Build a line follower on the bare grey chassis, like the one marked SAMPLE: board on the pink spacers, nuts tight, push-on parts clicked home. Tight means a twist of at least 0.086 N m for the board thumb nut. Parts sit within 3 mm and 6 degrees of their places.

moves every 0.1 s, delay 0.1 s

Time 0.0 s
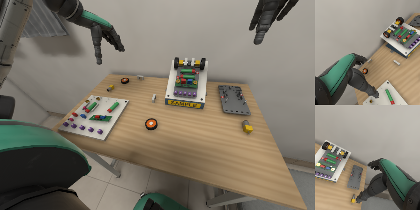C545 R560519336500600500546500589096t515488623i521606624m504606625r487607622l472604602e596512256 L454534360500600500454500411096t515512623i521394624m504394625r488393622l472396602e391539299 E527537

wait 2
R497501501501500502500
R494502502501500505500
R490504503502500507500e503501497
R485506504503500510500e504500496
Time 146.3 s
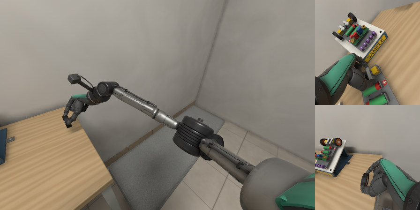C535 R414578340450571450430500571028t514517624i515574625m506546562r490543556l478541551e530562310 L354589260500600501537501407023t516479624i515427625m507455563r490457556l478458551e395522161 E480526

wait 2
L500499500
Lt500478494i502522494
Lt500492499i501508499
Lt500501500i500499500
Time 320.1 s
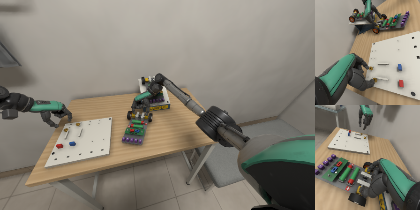C539 R479607373495594467401499513037t516511624i515582625m506543575r490540566l479539559e551568320 L391599345500600501432501426022t515480625i516429625m506456574r490460566l479461560e389552248 E476534

Ri500501500 L494514501t500495499i500505499m500500499r500500499l500500499
Lt500498500i500501500m499500500r500501500l501500500
Lt500496500i500503500m500500499
Lt499500500i500499500m500500501
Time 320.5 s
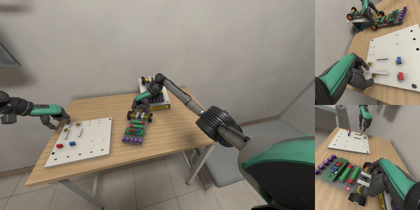C539 R479607373495594467401499513036t516512625i515582626m506543575r490540566l479539559e551568320 L389604345501600501431501428017t515476624i515432625m506457574r490460566l479461559e391553250 E476534

L500502502
Ri500501499 L500510502499500500500t500501500r500499500
Rt495501499 L500518502
Rt495500499 L499520502
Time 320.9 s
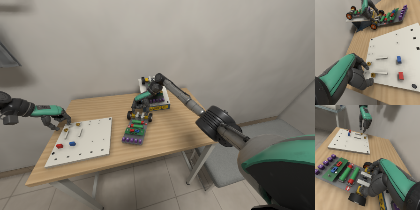C539 R479607373496594467401500513036t516512625i515583625m506543575r490540566l479539559e551567320 L389607345501600501431501428017t515476624i516431625m506457575r490460566l479461560e391554250 E476534

L499517502
L500510501
hold
hold
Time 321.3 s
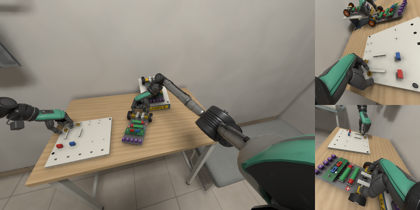C539 R479607373496594467401500513037t516511624i515583625m506543575r490540566l479539559e551568320 L388612346501600501431501428017t515476624i516431625m506457575r490460566l479461560e393556251 E476534

L500501501t500497500i499501500
Ri500500501 Lt500495500i499503500
Lt500495500
Rt495501501 Lt500495500i500504500
Lt500496500i500504500
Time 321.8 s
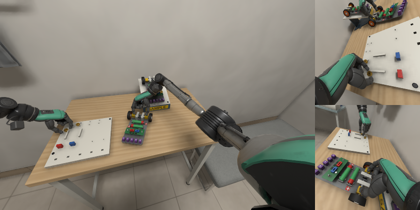C539 R479607373495594467401500513037t516511624i515583625m506543575r490540566l479539559e551568320 L388612345501600501431501428013t515473624i515432625m506457575r490460566l479461560e393556251 E476534

Lt500496500
Lt500496500i501504500
Ri499500500 Lt500496500i501504500
Lt500501500i500504500
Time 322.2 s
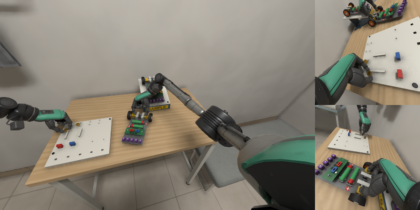C539 R479607373495594467401500513037t516511625i515582626m506543575r490540566l479539559e551567320 L388612345501600501431501428006t515468624i515436625m506457575r490460566l479461560e393556251 E476534

Lt500497499i500502499m500500499r500500499
Rt495501499i500500499 Lt501492498i501506498m500500497r500500497l500500498
Lt501488496i501508497l500500497
Lt501490497m500500497r500500497
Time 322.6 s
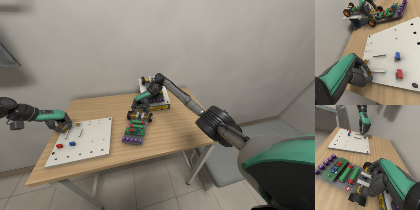C539 R479607373496594467401500513037t516511624i515582625m506543575r490540566l479539559e551567320 L388612345501600501431501428004t515466624i516438625m506456573r490460565l479461559e393556251 E476534

Rt495501500 Lt501490497i501509498m500500497r500500497l501500497
Lm500500497r500500497
Lm500500497r500500497l501499498
Lm500500497r500500497l500500498
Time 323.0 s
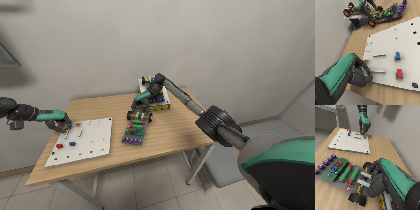C539 R479607373496594467401500513037t516511624i515583625m506543575r490540566l479539559e551568320 L388612345501600501431501428003t515466624i515439625m506456570r490460561l479461556e393556251 E476534

Ri500500501 L500498502
L500487502m500500497r500499497l500500498
L502474502500499500500
L510467501500497500500m500500497l500499498e488487490
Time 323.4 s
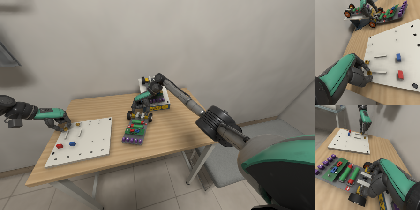C539 R479607373495594467401500513037t516511624i515582626m506543575r490540566l479539559e551568320 L389608346500600501431501428003t515466624i515439626m506456566r491459558l479460553e393555251 E476534

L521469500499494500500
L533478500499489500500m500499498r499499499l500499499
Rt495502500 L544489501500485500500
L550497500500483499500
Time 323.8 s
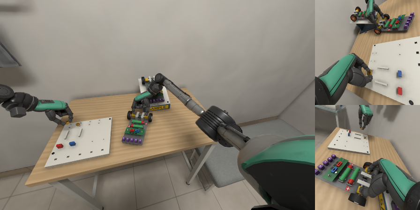C539 R479607373495594467401499513037t516511624i515582626m506543575r490540566l479539559e551568320 L397598345500600500438500422003t515466624i515438626m507456564r490459557l479460551e388551246 E476534

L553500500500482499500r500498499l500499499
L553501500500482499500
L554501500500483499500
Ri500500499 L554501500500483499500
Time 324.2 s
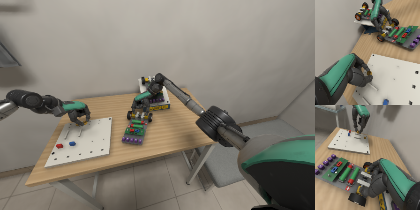C539 R479607373495594467401499513037t516511624i515582626m506543575r490540566l479539559e551568320 L421597344500600501463501407003t515465624i515439625m507455563r490457556l478458550e386552242 E476534

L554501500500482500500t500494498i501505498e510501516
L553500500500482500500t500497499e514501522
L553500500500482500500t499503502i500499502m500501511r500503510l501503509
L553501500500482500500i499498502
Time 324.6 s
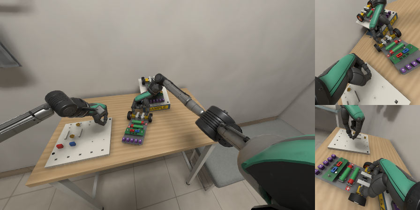C539 R479607373496594467401500513037t516511624i515582625m506543575r490540566l479539559e550567320 L443597344500600501487501401000t516458622i517446623m507455563r490457556l478458551e390553248 E476534

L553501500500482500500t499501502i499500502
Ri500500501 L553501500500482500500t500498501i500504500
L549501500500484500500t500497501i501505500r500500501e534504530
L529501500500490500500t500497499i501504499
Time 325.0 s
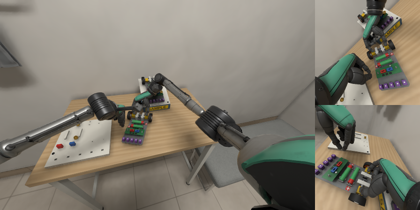C539 R479607373496594467401500513037t516511624i515582625m506543575r490540566l479539559e550567320 L466597343500600502513502401000t515460624i516446626m507456574r490460566l479461559e401556261 E476534

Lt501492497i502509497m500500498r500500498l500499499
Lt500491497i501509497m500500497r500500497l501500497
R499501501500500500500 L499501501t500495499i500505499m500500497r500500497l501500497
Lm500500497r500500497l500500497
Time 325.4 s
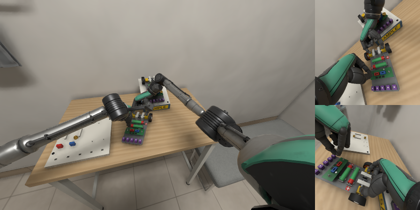C539 R479607373495594467401500513036t516512624i515582626m506543575r490540566l479539559e551568320 L470597343500600502519502402000t515458624i517448626m507456571r490460564l479461557e407556266 E476534

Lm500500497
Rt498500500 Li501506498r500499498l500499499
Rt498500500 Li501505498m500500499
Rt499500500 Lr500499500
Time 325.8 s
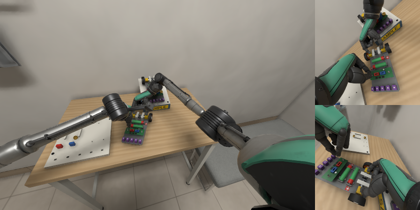C539 R479607373496594467401500513036t513512624i515583626m506543575r490540566l479539559e551567319 L470597342500600502519502402000t515459625i516448626m507456568r490459561l479460555e407556265 E476534

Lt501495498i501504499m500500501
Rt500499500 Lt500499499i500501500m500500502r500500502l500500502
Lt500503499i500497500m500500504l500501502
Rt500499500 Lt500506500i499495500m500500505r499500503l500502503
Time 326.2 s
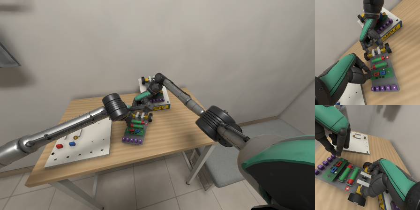C539 R479607373496594467401500513036t514512624i515583626m506543575r490540566l479539559e551567319 L470597342500600502519502402000t515459624i517447626m507456570r490459562l479460556e407556265 E476534

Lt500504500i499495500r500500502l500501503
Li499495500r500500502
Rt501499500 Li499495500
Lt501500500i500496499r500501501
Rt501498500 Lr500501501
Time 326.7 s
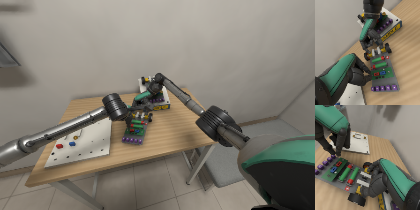C539 R479607373495594467401500513036t514512624i515583626m506543575r490540566l479539559e551567319 L470597342500600502519502402000t514464624i516447626m507456574r490459565l478461559e407556265 E476534

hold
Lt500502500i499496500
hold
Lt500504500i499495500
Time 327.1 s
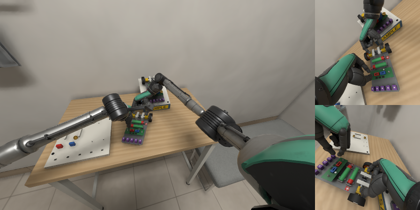C539 R479607373495594467401500513037t515511624i515583626m506543575r490540566l479539559e551567319 L470597342500600502519502402000t515464624i516443625m507456574r490460566l478461560e407556265 E476534

hold
hold
hold
Rt501499501 Lt500503500i500497500
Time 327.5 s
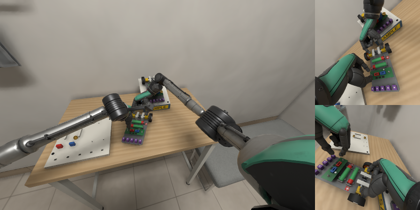C539 R479607373495594467401500513037t515511624i515583626m506543575r490540566l479539559e551567319 L470597342500600502519502402006t515468624i515438625m507456574r490460566l478461560e407556265 E476534

hold
Lt500504500i500496500
Lt500504500i499497500
Rt500499500
hold
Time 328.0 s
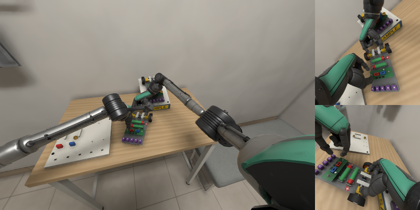C539 R479607373495594467401500513037t516511625i515583626m506543575r490540566l479539559e551567319 L470597342500600502519502402011t515472624i515435625m507456574r490460566l478461560e407556265 E476534

Rt500499499 Lt500503500i500497500
hold
hold
hold
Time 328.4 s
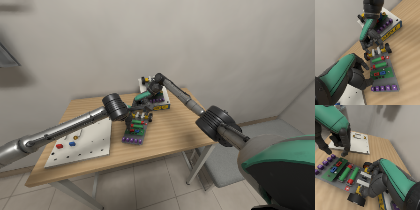C539 R479607373495594467401499513037t516511624i515583626m506543575r490540566l479539559e551567319 L470597342500600502519502402017t515476624i515431625m507456574r490460566l478461560e407556265 E476534

hold
hold
Ri500500499
hold
L500499499
hold
Ri500500501
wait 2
Rt499500501 L486500498499498505500
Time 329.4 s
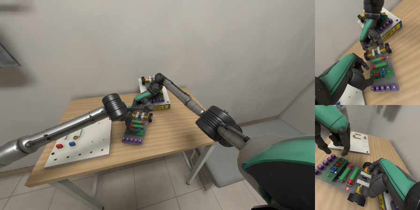C539 R479607373495594467401500513037t516511624i515583626m506543575r490540566l479539559e551567319 L470597342500600502519502402017t515476624i515431625m507456574r490460566l478461560e407556265 E476534

L471500496498497510500
L459500495497497513500
L453500495496497515500t500499500i500499500
L452500495495496517500t500499500e489487495
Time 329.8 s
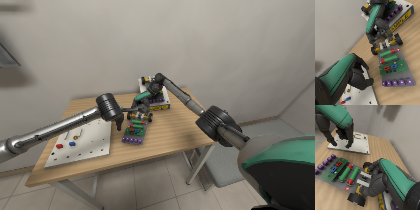C539 R479607373495594467401500513037t516511625i515582626m506543575r490540566l479539559e551567319 L457597341485599498523502403017t515476624i515431625m507456574r490460566l478461560e404554263 E476534

L454500495495496517500t501500500e491486496
L458501495495496517500t500501500e493489497
L460501496495496518500e496492499
Rt500500499 L463501496495496518500i500501500e498493501
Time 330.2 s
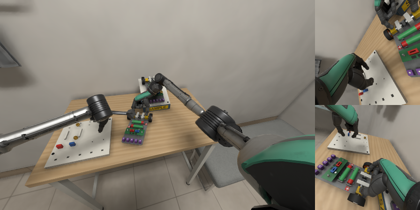C539 R479607373495594467401500513037t516511625i515582626m506543575r490540566l479539559e550567319 L437597338462592490528501404017t515476624i515431625m507456574r490460566l478461560e399550261 E476534

L465501497495496517500t500499500e500493502
L465501497494496516500t500496500i500503500m500500499
L465502497494496516500t500499500i500500501m499500500
L463506496494496516500t500497500i500502500
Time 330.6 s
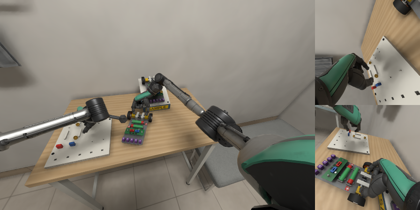C539 R479607373495594467401499513037t516511624i515582626m506543575r490540566l479539559e551567319 L421597336442579480533501406015t515474624i515432625m507456574r490460566l478461560e399547261 E476534

Ri500500499 L464510496495496516500t500502500i500499500m500500501
L472516497496497511500
L484520498498499506500t500502500
L494514499
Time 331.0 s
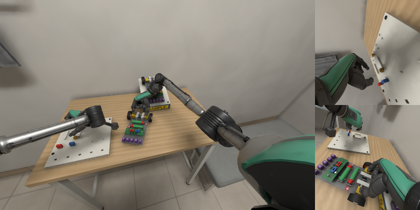C539 R479607373495594467401500513037t516511624i515582625m506543575r490540566l479539559e551568319 L407602335430566472538501407016t515475624i515431625m506456574r490460566l478461560e399548261 E476534

Rt500501500
Ri500500501 L500500500
L500500500
Rt499501501 L500501500
L501507501500500502500e504500504
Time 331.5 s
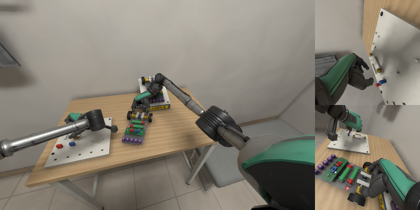C539 R479607373495594467401499513037t516511624i515582626m506543575r490540566l479539559e551567319 L406605335429565472537502407016t515475624i515431625m506456574r490460566l478461560e399549261 E476534

L502514502500500503500
L502515502500500503500
L501514501
L501513501
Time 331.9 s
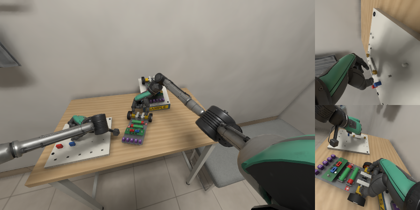C539 R479607373495594467401500513037t516512625i515582626m506543575r490540566l479539559e551567319 L407609335427562472538503407017t515475624i515431625m506456574r490460566l478461560e401551262 E476534

L501512500
L500507500
hold
hold
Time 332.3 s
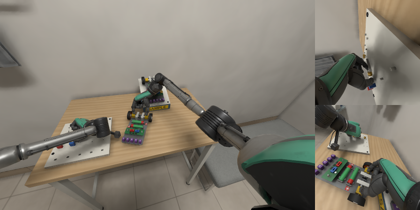C539 R479607373496594467401500513036t516512625i515582626m506543575r490540566l479539559e551567319 L407614335427562472537503407017t515475624i515431625m506456574r490460566l478461560e403553263 E476534

Rt500500499 Lt500497500i500502500
Lt500495500i500505500
hold
Lt500496500i500505500
Lt500496500i500505500
Rt499500500 Lt500496500i500505500
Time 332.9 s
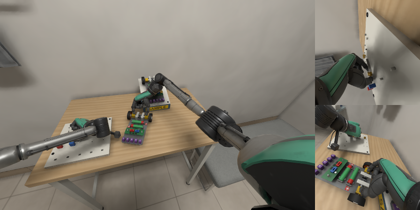C539 R479607373495594467401499513037t516511624i515582626m506543575r490540566l479539559e551568319 L407614335427562472537503407010t515471624i515435625m506456574r490460566l478461560e403553263 E476534

Ri499500499 Lt500496500i500505500
Lt500499500i500502500
Lt501495498i501506498m500500499r500500499l500499499
Lt501491497i502510496m500500497r500500497l501500497
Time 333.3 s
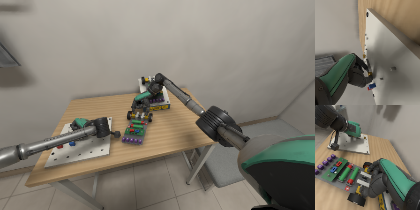C539 R479607373495594467401499513037t516511624i515582625m506543575r490540566l479539559e551568319 L407613335427562472537503407006t515468625i515439626m506456574r490460566l478461560e403553263 E476534

Rt499501501i501500501 Lt501489496i502511496l501499497
Lm500500497r500500497
Lt501489497m500500497r500500497l501499498
Lm500500497l500500498
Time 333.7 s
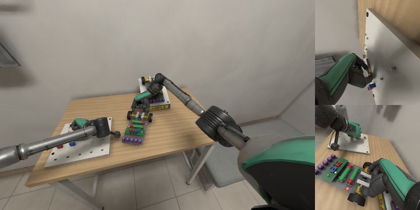C539 R479607373495594467401500513037t516511624i515583626m506543575r490540566l479539559e551567319 L407614335427562472537503407004t515467624i516440625m507456572r490460563l479460557e403553263 E476534

Lm500500497r500500497l500500498
Rt499500500 L500497500
L500484500m500500497r500499497l500499498
L501470501
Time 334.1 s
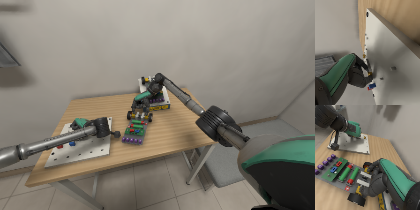C539 R479607373496594467401500513036t516512625i515582626m506543575r490540566l479539559e551567319 L407613335427562472537503407004t515467624i516440625m507456568r490460560l479460554e403553263 E476534

L503463502t501492498i501507498m500500497r500499498l500499498e495481501
L505465503499500499500t501495499i500504499r499499499
L504476503501502494500m500500499r499499500
Rt499499500 L503489501502504489500t501495499m500500501r500499501l500500501
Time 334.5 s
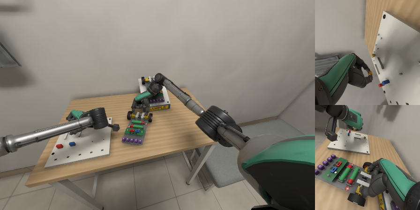C539 R479607373496594467401500513036t516512625i515582626m506543575r490540566l479539559e551567319 L408600336427562473537503407005t515468624i516440625m507456565r490459557l478459552e401547263 E476534

L500495500504505485500
Rt499499499 L499496500504505483500
L500497500504506482500
L501498500505506482500
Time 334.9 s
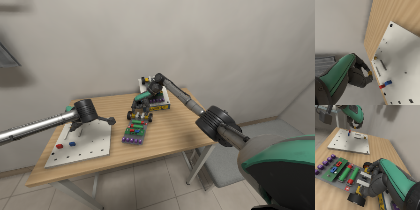C539 R479607373496594467401500513037t516511625i515582626m506543575r490540566l479539559e551567319 L409597337439577480531500405005t515468624i516440625m507456566r490458558l478459553e394545257 E476534

L501498501505506482500m500500501r500500501l501501501
L501498501505506482500e485498478
Ri499500499 L501499501504506481500t500494498i501506498
L501499502504506481500i501505499
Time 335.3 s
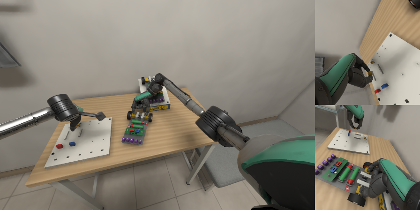C539 R479607373495594467401499513037t516511624i515582626m506543575r490540566l479539559e551568319 L411597337459591491522500402005t515468624i516440625m507456566r490458559l479460554e387545247 E476534

Rt499500501 L502499502505506482500t500493498i501506498m500500499r499500499l500499499
L502499502505506482500t501492498i501508498
L502500502503505482500t501492498i501509497m500500498r500499498l500499498
Rt499500500 L501500503501505481500t501493498i501508498r500499498
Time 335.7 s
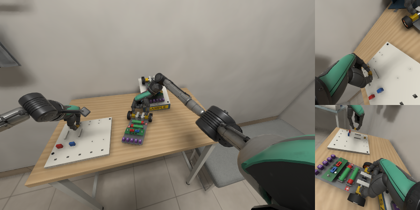C539 R479607373495594467401499513037t516511624i514582625m506543575r490540566l479539559e551567319 L412596338481598498514501401004t515467624i516440625m507456566r490458559l479459553e383546239 E476534

Ri501500501 L501500503500506481500t501494498i501506498m500499498
L501500503500506481500t501492498i501507498
L501500503500506481500t501491498i501508498
L501500503500506481500t501492498i501507498
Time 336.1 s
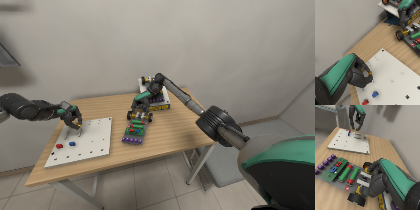C539 R479607373495594467401500513037t516511624i515583626m506543575r490540566l479539559e551567319 L414597339511599499505499400005t515467624i516440625m507455564r490457557l478459552e382548235 E476534

L501500503500506482500t501494498i501506498
L501502502500506482500t501496499i501505498m500501501r500501501l500500501
L500503501500505481500m500501502
L499502501500505481500t500495499r500501502
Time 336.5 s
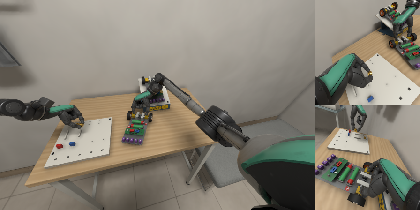C539 R479607373495594467401500513037t516511624i515582626m506543575r490540566l479539559e551567319 L416597340537593497495498400005t515468624i516440625m507455564r490457557l478459552e383551234 E476534

L499503502500506482500m499500502l501501501
L501505502500506483500i500504499
L503513502499504489500e508510509
L505522503e507508507
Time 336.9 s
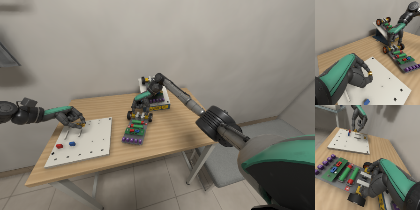C539 R479607373495594467401500513037t516511624i515582626m506543575r490540566l479539559e551567319 L416597341560580493487501401005t515468624i516440625m506456566r490458559l479460553e386557237 E476534

L505529503500500499500e507511505
L503533501e507513503
R500501500 L501522500
L500508500
